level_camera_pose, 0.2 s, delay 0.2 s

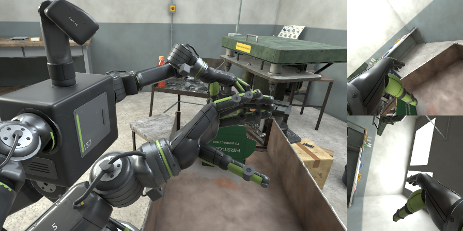R 139 176 296, 95 -2 -30, 24 -52 82, 96, tips 15 -12 123, 21 106 124, 4 106 125, -13 107 122, -28 104 102. L 187 264 668, 37 92 -7, -91 38 14, 96, tips 15 12 123, 21 -106 124, 4 -106 125, -13 -107 122, -28 -104 102. Base. Camera 1253, 1 41 91, 100 -2 0
R535544324595498470524448582096t500500500i500500500m500500500r500500500l500500500 L547566417537592493409538514096t500500500i500500500m500500500r500500500l500500500 B500500500

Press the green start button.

R532567320578559480561433542096
